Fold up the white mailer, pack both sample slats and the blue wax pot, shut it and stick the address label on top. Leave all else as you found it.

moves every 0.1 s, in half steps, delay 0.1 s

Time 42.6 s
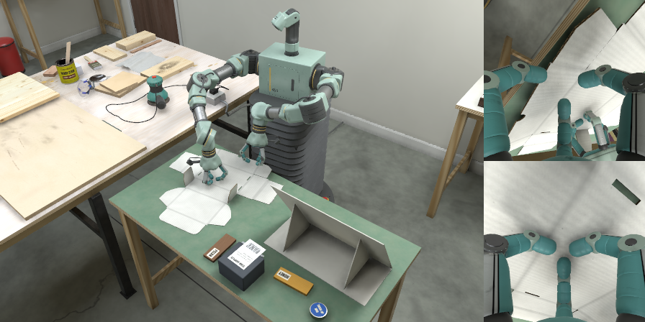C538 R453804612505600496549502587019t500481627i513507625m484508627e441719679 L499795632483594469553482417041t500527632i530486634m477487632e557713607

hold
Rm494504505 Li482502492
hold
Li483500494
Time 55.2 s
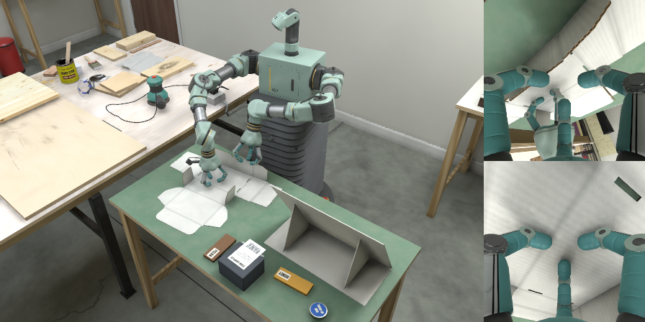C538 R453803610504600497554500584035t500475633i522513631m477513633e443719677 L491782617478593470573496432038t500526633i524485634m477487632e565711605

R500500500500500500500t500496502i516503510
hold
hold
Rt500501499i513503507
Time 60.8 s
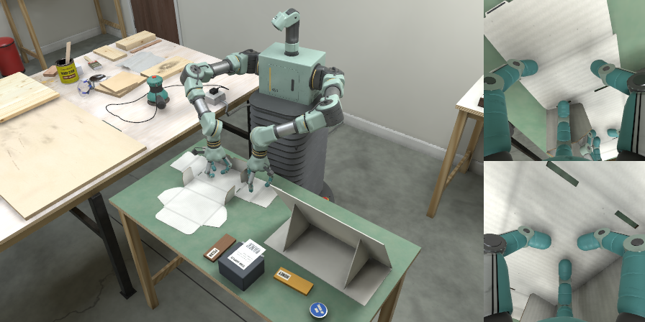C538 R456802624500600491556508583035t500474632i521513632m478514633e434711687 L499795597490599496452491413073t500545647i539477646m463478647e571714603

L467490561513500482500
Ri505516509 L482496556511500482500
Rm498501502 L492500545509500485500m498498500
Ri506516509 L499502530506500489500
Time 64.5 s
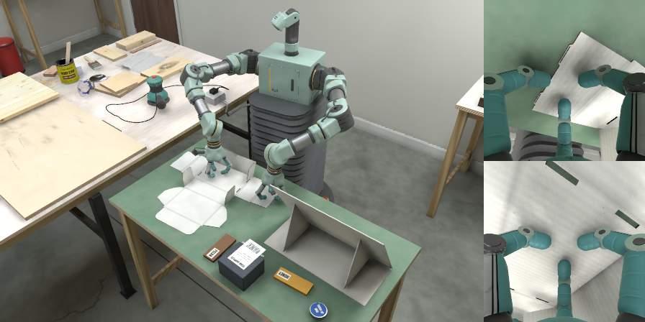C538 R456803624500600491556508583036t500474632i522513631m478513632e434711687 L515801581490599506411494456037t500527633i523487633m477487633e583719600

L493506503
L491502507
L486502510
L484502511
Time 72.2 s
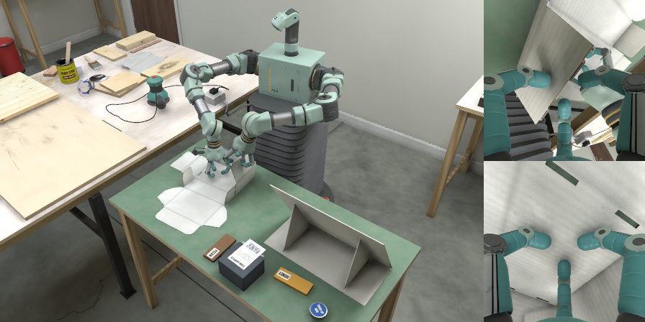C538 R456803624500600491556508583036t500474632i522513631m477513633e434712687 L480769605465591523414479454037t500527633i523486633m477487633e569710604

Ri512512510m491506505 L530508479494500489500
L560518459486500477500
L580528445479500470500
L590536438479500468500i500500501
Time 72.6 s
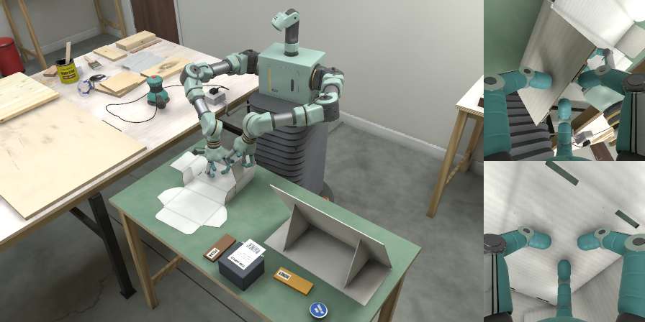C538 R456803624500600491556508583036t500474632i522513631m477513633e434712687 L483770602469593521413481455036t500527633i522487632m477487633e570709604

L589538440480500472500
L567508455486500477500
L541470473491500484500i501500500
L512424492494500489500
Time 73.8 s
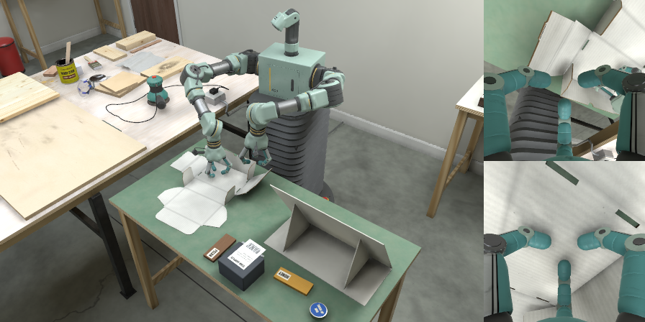C538 R457803624500600491556508583036t500474632i522513631m477513633e434712687 L499761592490599507410494456037t500526633i523487633m477487633e572696607

R502494511 L479500519498488500500
R496450513t500495500i516515510m488508505 L457502535498476498500
R485412526t500492505i526521514m479513511 L440502553496466497500
R473390538t500485512i527518511m485509511 L437500558496464497500
R465394565t500486513i508501506m494503508 L441500561496464499500
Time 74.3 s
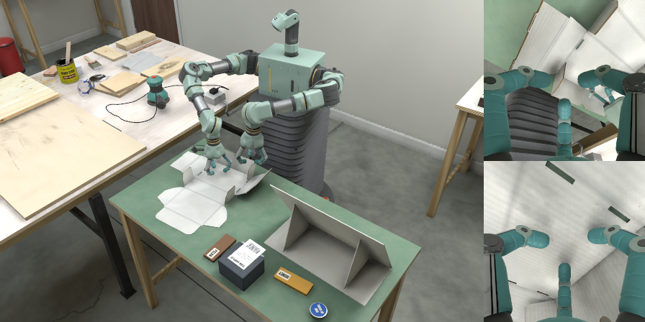C538 R456797625501600492556507583060t500470633i536526642m465521639e432707690 L494762595490599505415494447037t500526633i523487633m477487633e568696608

R457410586498502500500i495492501m502498503 L444506557496464499500
R452430603497504504500i490489499e457444600 L447522552496466499500
R451446611495506505500i493494499m503498500 L448536546496468499500
R455460620492510511500t500499500i497497500e455468620 L453556539498470500500
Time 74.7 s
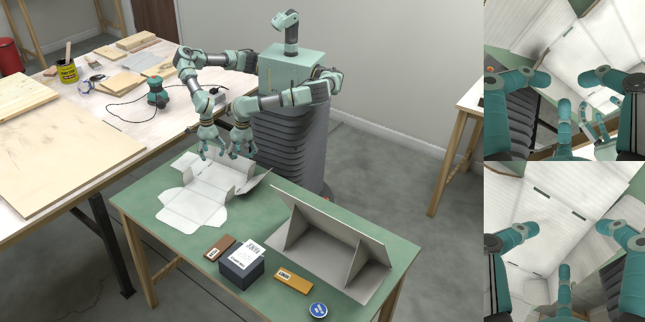C538 R449781638500599489557509582077t500456647i542525647m459523646e425696705 L483763605491600500428494431037t500526633i523487633m477487633e559695611

R459472621489512514500t500499500e452494624 L460570534498474500500
R470488606489512514500e458518604 L469584529498478500500
R482506582492510511500e465534577 L476592524498484500500
R496528548497506508500e476538534 L485602518498490500500
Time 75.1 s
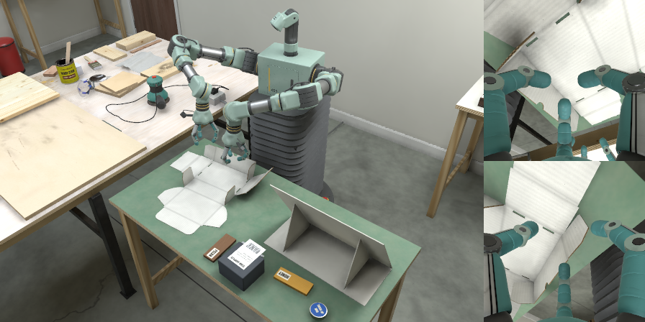C538 R441776657493598484561517578074t500455647i539522647m461523647e417692727 L476774611492600498440493420037t500526633i523487633m477487633e550701613

R504548523e486538502 L492606511
R509562506e491538480 L497602508500498500500e476564500
R506566501e494538475 L499594506
R504562503500500500500 L501576504
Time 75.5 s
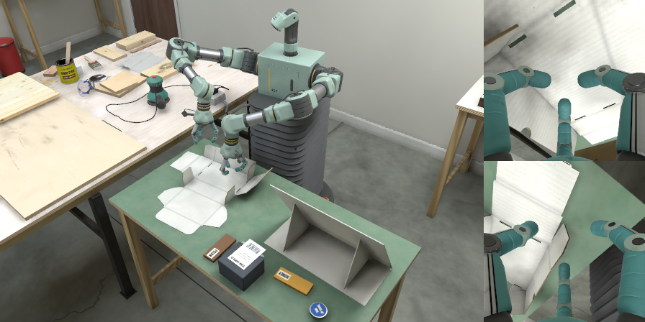C538 R440782663489598482562521576074t500455647i539522647m461523647e414699730 L473792613492600497444493417037t500526633i523487633m477487633e545712613

R500556502 L501562504
R498548502e492546488 L504546503
R496540499e491550492 L504536501
R498526500 L504532501
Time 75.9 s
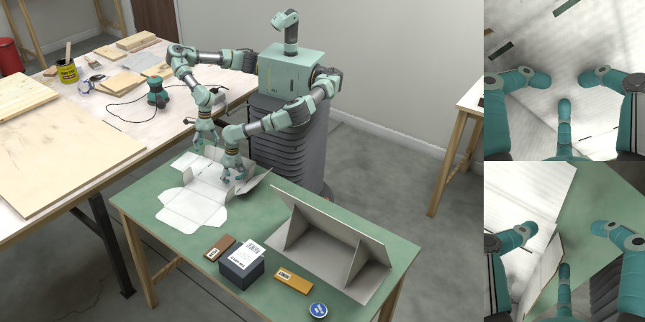C538 R440793663489598482562521576074t500455647i539522647m461523647e413705728 L473803614492600497444493417036t500526633i522488630m478487632e543718613

Li501498504
R498504498 Li502497504m499499502
Lt500497499i499500502m503501500
Lt500494498i495502501m507503499
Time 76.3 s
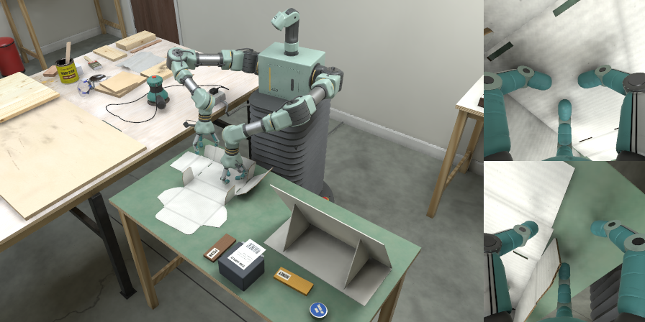C538 R440796664489598482562521576074t500455647i539522647m461523647e412709728 L473803614492600496444493417036t500526632i522488629m477487630e543719614

Lt500492497i491504499m510506497
Lt500493497i491505499m509505497
R502498498 Lt500497499i495503501m505503499
R504496499 Lt500501502i500500504m500499503
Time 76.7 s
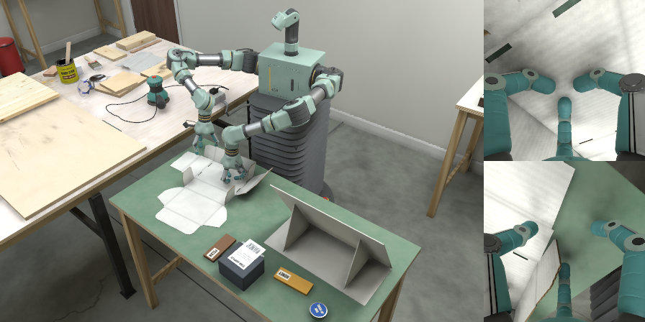C538 R440796664489598482562521576074t500455647i539522647m461523647e412710728 L473804613492600496444493417021t500519628i516491625m485492627e543720614

Lt500504503i502499505m496497504
Lt500505504i503498506m495496505
Lt500506504i504498506m494496505
Lt500506504i505497506m493495505
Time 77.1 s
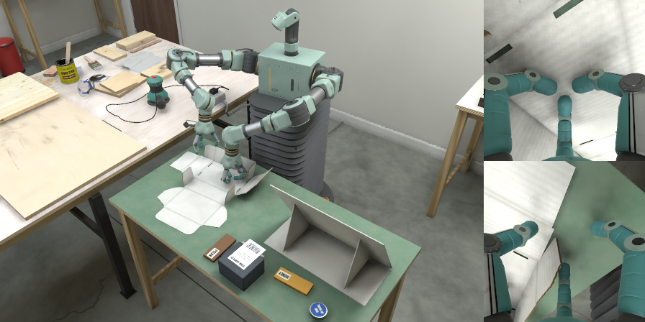C538 R440796663489598482562521576074t500455647i539522647m461523647e412709728 L473804613493600496444493417019t500519628i516491625m486493627e543720614

hold
Li506497507m493495506
R498506498 Lt500505504m492496506
R493518493502502502500
R484522487 Lm492496505
R471512481
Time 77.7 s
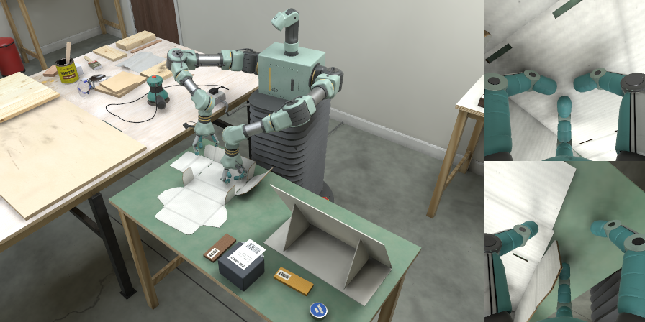C538 R439798663489598483562521575074t500455647i539522647m461523647e412710727 L473804613492600496444493417022t500521629i516491626m485491627e543720614

R462500475 Lt500505503i506497506
R459496469
R462492461
R470488452498500498500
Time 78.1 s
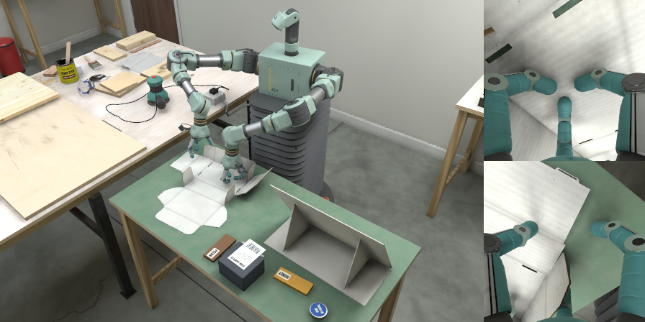C538 R434798660488598484563520575074t500455647i538523646m461523647e412711726 L473804613492600496444492417023t500522629i516491626m484491627e543720614

R480486442501500494500
R491486432502500488500
R509484426507498483500
R528482430509500481500m499497500
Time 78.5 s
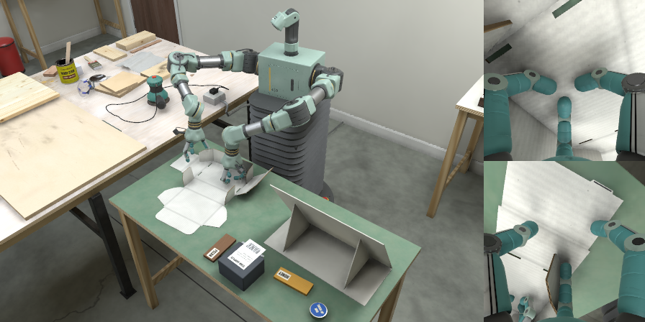C538 R430796649492598484563517576074t500455647i539522647m462524647e414711721 L473804613492600496444493417023t500522629i516490626m484491627e543720614

R547480439515500482500m498497500
R565482454518500487500
R572486472522500492500m498499500
R573494490523500494500m498500500
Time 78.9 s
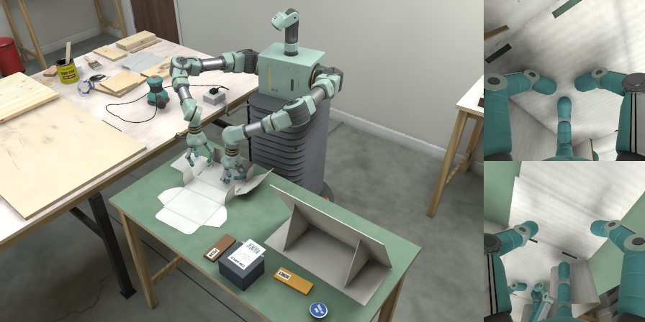C538 R438794640502600493564504577073t500455647i539522647m462521647e418711709 L473804613492600496444493417023t500522629i516490626m484491627e543720613

R565498501521500495500
R551502509519500497500
R535504508513500498500m498501500
R519504505m498502500
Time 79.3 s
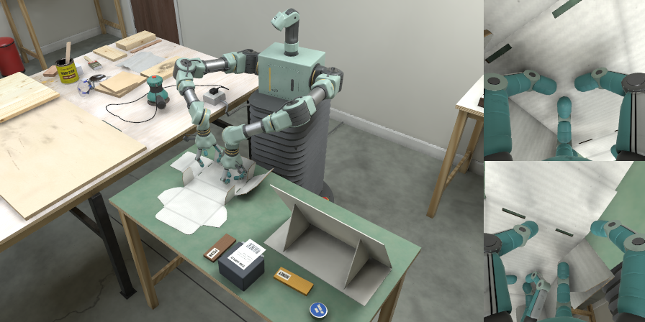C538 R448793640505600505564493577073t500455647i539522647m461521647e424710700 L473804613492600496444493417023t500522629i516490626m484491627e543720614

R506500503m499502500
R498494502498500500500m499502500
R480484501491500503500m499503500
R457470501483500503500m500503500
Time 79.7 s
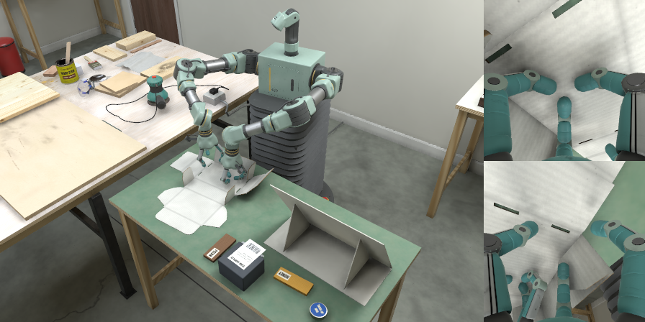C538 R449794641505600506564492577074t500455647i539522647m460521647e425710699 L473804613492600496444493417023t500522629i516490626m484491627e543720614

R436454509479500505500
R423442521479500505500e467466575
R423438534485496506500t500507494i492496491m507496493
R430438539489488504500t500511490i489494487m510494489
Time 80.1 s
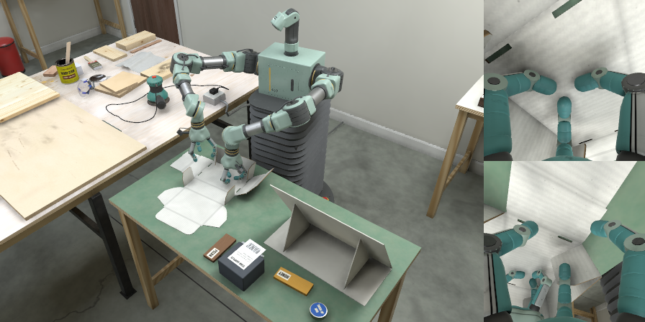C538 R439786642502600495564503577074t500455646i539522647m461524646e420707708 L473804613492600496444493417023t500522629i516490626m484491627e543720614

R437452536494476501500t500512487i489494487m511493487
R437478526496460497500t500511491i491495492m510494491
R434508517499448496500i497498497m503498496
R431532511499440496500i497498499m503498498
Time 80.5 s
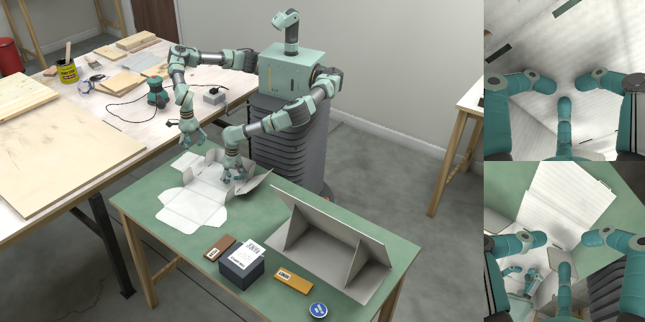C538 R427779648503600491551507586044t500470633i526515633m474516633e416702720 L473804613492600496444492417023t500522629i516490626m484491627e543720614

R432556509499438496500t500502500i499500500m501499500
R432578509499438496500t500498503i492495496m508495496
R444578509500448498500t500493503i498499500m502498500
R467552504t500501499
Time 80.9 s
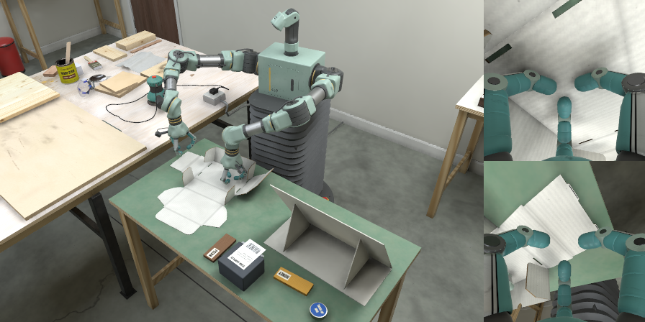C538 R416789650509599492518506598036t500472635i521512631m478513631e414709722 L473804613492600496444493417023t500522629i516490626m484491627e543720614

Rm498501502
hold
R502498500
hold
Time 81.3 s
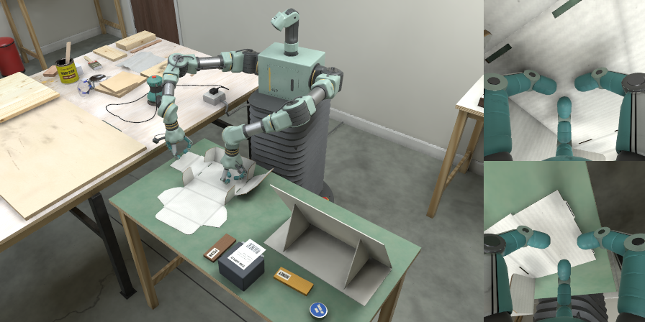C538 R413794650510599493508506599036t500473633i522513632m477513633e413713721 L473804613492600496444493417024t500522629i516490626m484491627e543720613

R500502500
R499520504
R497540506500498500500
R497550506
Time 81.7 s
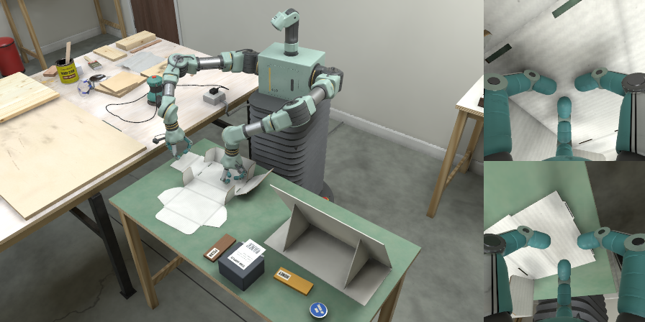C538 R413795650510599493509506599036t500473633i522513632m477513633e413714721 L473804613492600496444493417024t500522629i516490626m484491627e543720613

R498546502
R502530500
R504516499
R507506497
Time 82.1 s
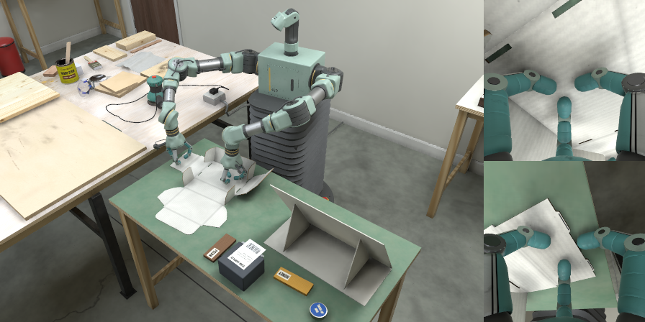C538 R412803651510599493508506600036t500473633i522513632m477513633e413718720 L473804613492600496444493417024t500522629i516490626m484491627e543720613

R509504495
R514504492i501501501
R516504489
R516502491
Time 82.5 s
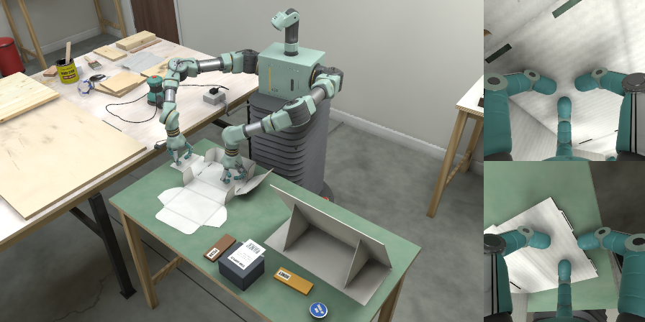C538 R413803650510599493508506600036t500473633i522513632m478513632e413718720 L473804613492600496444492417024t500522629i516490626m484491627e543720613

R513502494
R511500496
R509496495i498498501
R509490497
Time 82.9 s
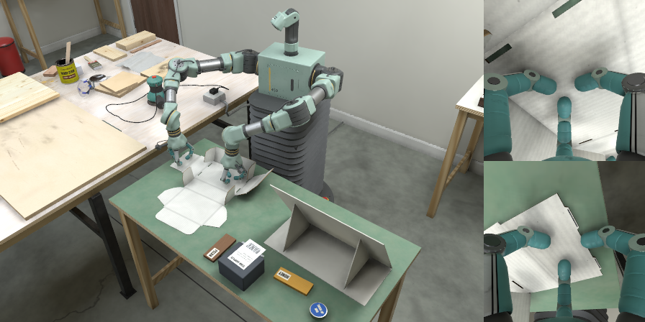C538 R414803650509599493508506600039t500473633i526515633m477513633e413718719 L473804613492600496444493417024t500522629i516490626m484491627e543720613

R509482497i496497501
R509476497i495496500
R509470495i493496498
R512466492i492495497
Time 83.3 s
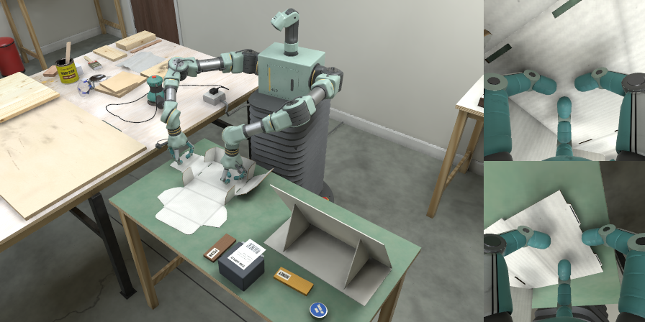C538 R415800649509599494508506600040t500473633i528516636m477513633e414717719 L473804613492600496444493417024t500522629i516490626m484491627e543720613

R516462489i491495496
R523460486498500498500i490494495
R527458482497500495500
R534458479495500493500i488493494
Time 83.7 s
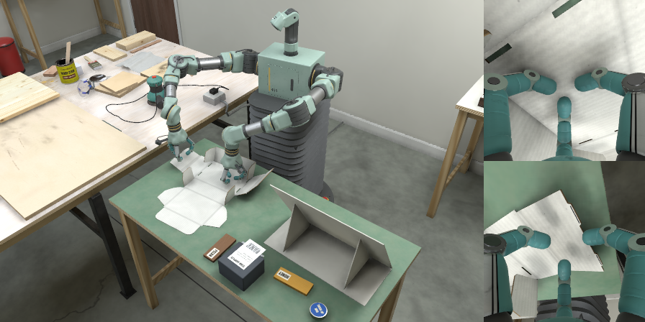C538 R416795649509599493508506599041t500473633i528516636m477513633e414714719 L473804613492600496444493417024t500522629i516490626m484491627e543720613

R537460476494500489500i487492493
R539466476494498489500i485491492
R536476480494498489500i485491493
R520490489495498491500i488493496
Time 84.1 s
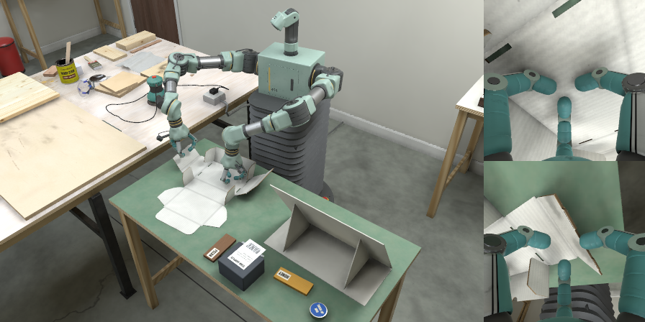C538 R420787645514599490509509599036t500473633i522512629m477513633e414711719 L473804613492600496444492417024t500522629i516490626m484491627e543720613

R497502504
R468514521i503502503
R452524534498500498500i508505505
R445538539498500498500i509505505
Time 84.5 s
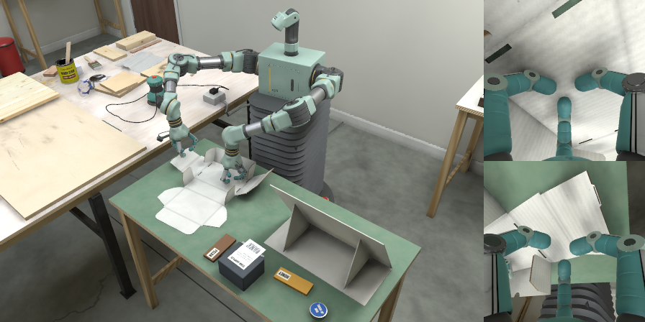C538 R420788646517598488508510599031t500473633i515509629m477513633e414712720 L473804613492600496444493417024t500522629i516490626m484491627e543720614

R450546534498500498500
R466538523i503502501
hold
hold
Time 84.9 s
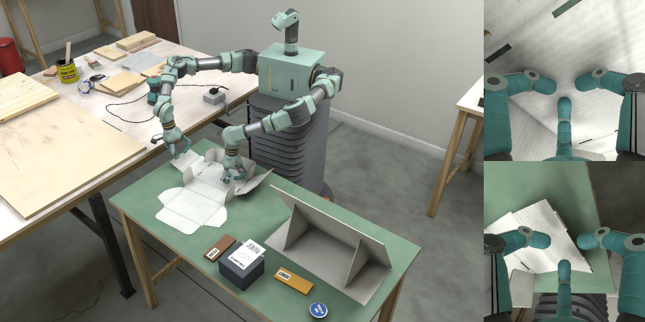C538 R412795651518598488509511599036t500473633i522513632m477513633e412717725 L473804613492600496444493417024t500522629i516490626m484491627e543720613

R502500500
hold
hold
R502518498497500495500
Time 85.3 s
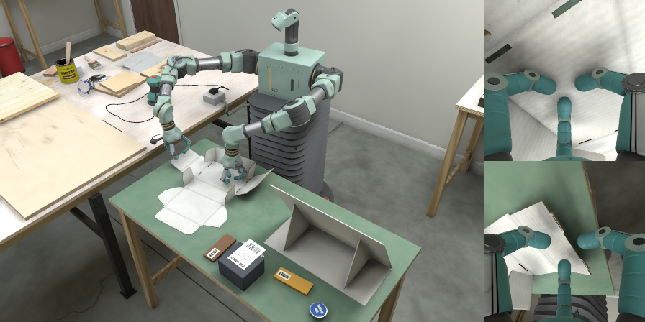C538 R411795652518598488509511599037t500473633i523513632m477513633e411717726 L473804613492600496444493417024t500522629i516490626m484491627e543720613

R505534497493500491500
R505538497492500488500
R507524495
R514510492
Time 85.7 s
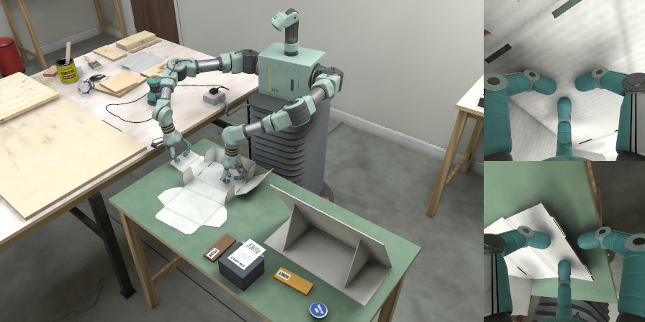C538 R412800651523596484509514599037t500473633i523513632m477513633e411721726 L473804613492600496444493417024t500522629i516490626m484491627e543720613

R521498485e505496485
R527490482
R530480479
R530468481502500502500
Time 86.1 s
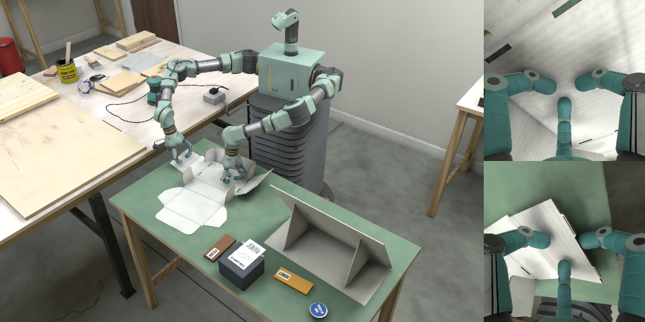C538 R415800649524596484509515599037t500473633i523514633m477513633e411722725 L473804613492600496444493417024t500522629i516490626m484491627e543720613

R527456482
R528444480503500505500
R534434477505500507500
R544428471507500507500
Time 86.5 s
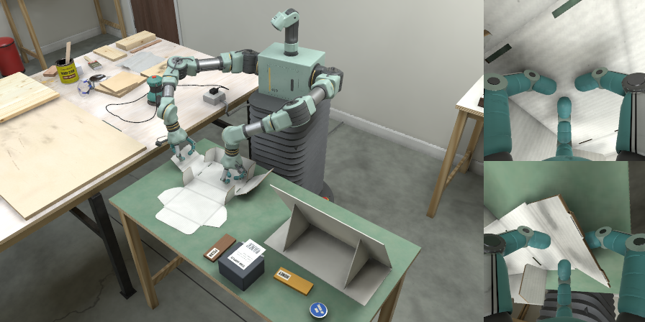C538 R420793646522596485509514599037t500473633i523514633m477513633e412717723 L473804613492600496444493417024t500522629i516490626m484491627e543720613

R552422466505500507500
R564422458i499499500
R573422452498500498500
R582432445494500489500
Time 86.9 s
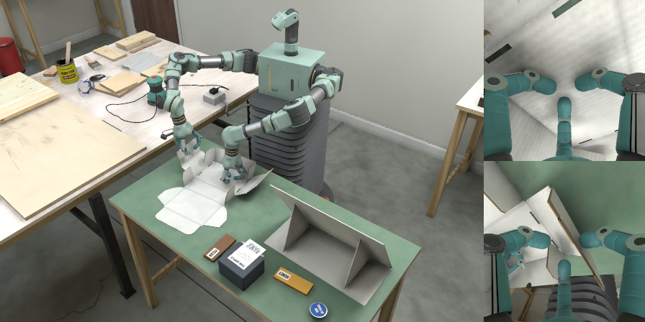C538 R428780640518597487509512599038t500473633i524514633m477513633e415709718 L473804613492600496444493417024t500522629i516490626m484491627e543720613

R587444442489500482500i498499499
R585458443484500475500i497499499
R578470448481500470500
R555482463484500475500
